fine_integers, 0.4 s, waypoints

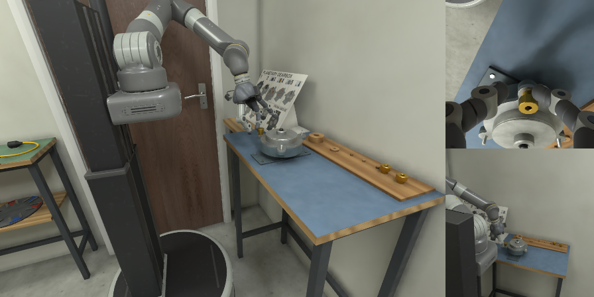R 432 27 88, 15 -21 -96, 81 59 0, 27, tips 0 -25 175, 30 125 157, 0 25 178, -30 125 157. Camera 176 -758 372, 15 90 -41, 98 -19 -7
43248,2727,8823,13156,25844,-1804,2720,0,-2543,17522,3034,12466,15675,0,2508,17792,-3034,12487,15672

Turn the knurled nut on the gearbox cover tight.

45287,-961,8760,13197,25857,-1805,2931,0,-2690,17536,3034,12509,15733,0,2496,17799,-3034,12570,15629
